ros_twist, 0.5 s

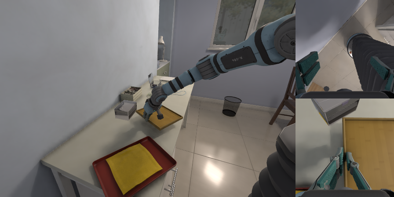R 190 -706 830, 5 -53 -85, -97 -21 8, 7. L 252 289 1052, 0 0 -100, 0 -100 0, 120. Camera 464 -58 1277, -36 -84 -42, -92 39 1

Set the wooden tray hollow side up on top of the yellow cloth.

right_twist: {linear: {x: 0.057, y: 0.141, z: -0.006}, angular: {x: -0.02, y: 0.00, z: 0.66}}
right_gripper: {position: 0.000}
left_twist: {linear: {x: 0.000, y: 0.000, z: 0.000}, angular: {x: 0.00, y: 0.00, z: 0.00}}
left_gripper: {position: 0.120}
